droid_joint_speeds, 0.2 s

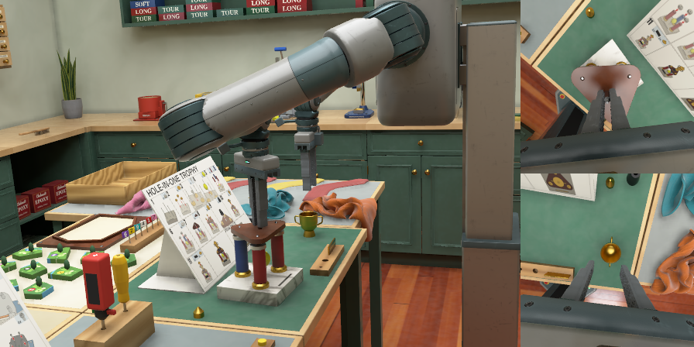R joints 73 61 -105 132 -117 74 -105, 404 -299 168, 0 0 -100, 1 -100 0, 52. L joints 67 36 -94 130 64 -88 149, 412 126 181, 0 0 -100, 82 -58 0, 11. Torso joints 875. Base. Camera -126 1547 642, 34 -91 -22, -94 -34 -6

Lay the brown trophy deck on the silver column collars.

[0.00, 0.00, 0.00, 0.00, 0.00, 0.00, 0.00, 0.59, -0.03, 0.00, -0.01, -0.04, -0.04, 0.02, -0.02, 1.00, 0.000, 0.000, 0.000, 0.00]
